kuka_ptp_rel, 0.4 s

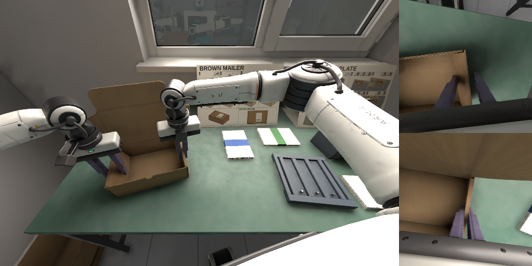R joints 94 18 -100 87 -85 81 -113, 478 -48 775, 0 0 -100, 2 -100 0, 9. L joints 89 43 -94 100 -91 85 -121, 469 194 771, 0 -1 -100, -3 100 -1, 42. Torso joints 233. Base. Head -16 44. Camera 149 -22 1206, 69 -20 -69, -27 -96 0

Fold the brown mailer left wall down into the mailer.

R: GRIP(0.0)
L: PTP_REL {A1 0.25, A2 0.26, A3 0.17, A4 -0.26, A5 0.37, A6 0.33, A7 -0.96}
L: GRIP(6.3)
